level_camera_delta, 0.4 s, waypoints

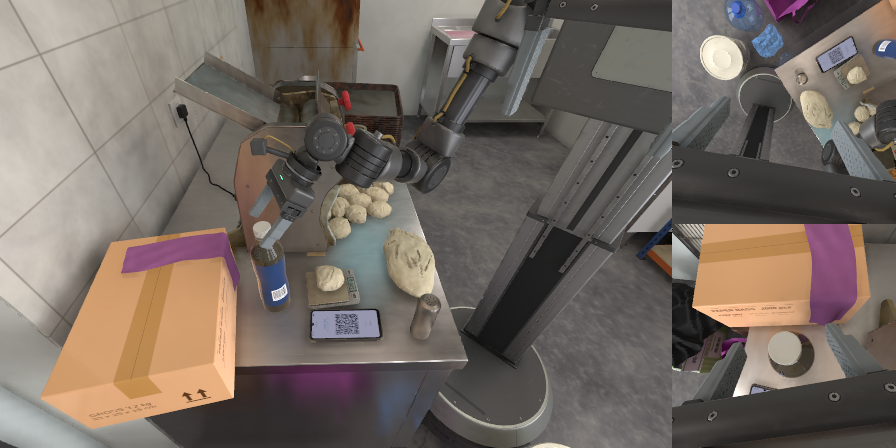R -139 399 442, -59 76 -25, -39 0 92, 86. L 223 112 274, 0 100 0, -73 0 68, 110. Camera 650, 1 66 75, 100 -1 0

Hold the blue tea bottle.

R494580500490526540500 L500500500
